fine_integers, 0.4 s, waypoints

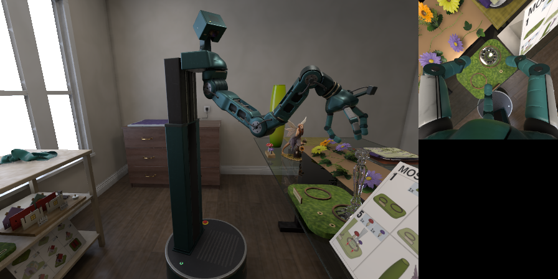R 645 -249 304, 37 -20 -91, -82 -54 -22, 74, tips 0 -45 152, 39 23 153, -39 22 153. Base. Camera 415 -1021 458, -34 91 -24, 94 34 -2
64472,-24858,30407,-26619,15084,-6817,7356,0,-4535,15228,3909,2257,15263,-3876,2238,15273,0,0,0

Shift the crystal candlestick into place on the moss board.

67159,-26436,24677,-26691,15135,-6864,7338,0,-4512,15224,3921,2251,15256,-3888,2232,15266,2,0,1
